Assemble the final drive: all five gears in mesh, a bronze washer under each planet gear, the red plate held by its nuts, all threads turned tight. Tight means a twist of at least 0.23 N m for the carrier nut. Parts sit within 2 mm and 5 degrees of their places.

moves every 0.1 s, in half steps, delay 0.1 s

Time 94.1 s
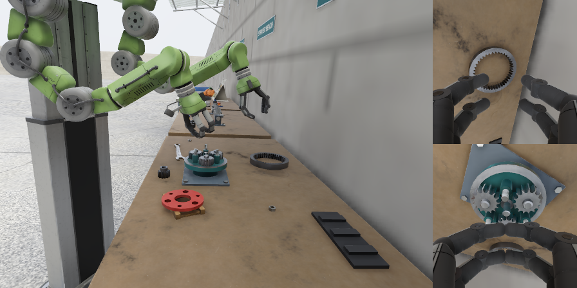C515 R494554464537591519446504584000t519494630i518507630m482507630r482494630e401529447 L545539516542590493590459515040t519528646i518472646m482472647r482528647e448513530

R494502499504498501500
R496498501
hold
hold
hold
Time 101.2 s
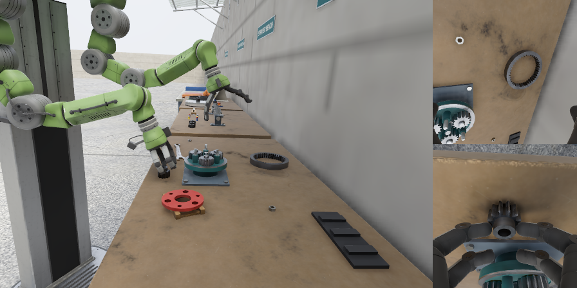C515 R466581457542591505488501599024t519479631i518519631m482519631r482482631e364536447 L515539516542590493590459515126t519593634i518407634m482407634r482593634e418513530

Rt500503500i500494500m500495500r500506500
Rt500504500m500495500r500506500
Rt500499499i500499499m500495500r500506500
Rm500495500r500506500
Rm500495500r500506500
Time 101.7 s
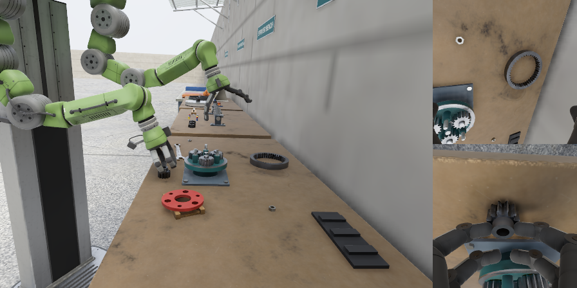C515 R467581457542591505488501599022t519479630i518517631m482512631r482490631e365536447 L515539516542590493590459515126t519593634i518407634m482407634r482593634e418513530

Rm500495500r500506500
Rm500495500r500505499
Rm500495499
Rt500506499i500495498m500496497r500504497
Rt500509497i500491496m500492494r500509494
Rt500511496i500487493m500489492r500512491
R498500502r500511492
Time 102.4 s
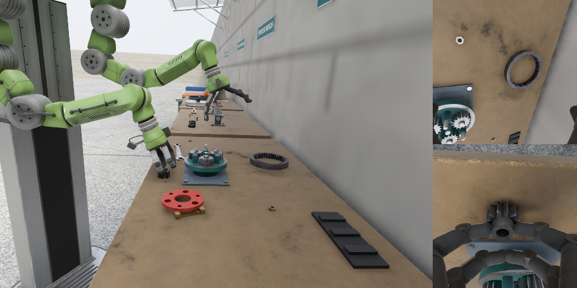C515 R467581457542591505487501599022t519480631i518518631m482507630r482495630e365536447 L515539516542590493590459515126t519593634i518407634m482407634r482593634e418513530

Rt499511495i500484492m500488493r500512492
Ri500485492
Rt500511495r500512493
Rt500510496i500487494m500491495r500510494
R496498499t501511495i500485493m500489494r500512493
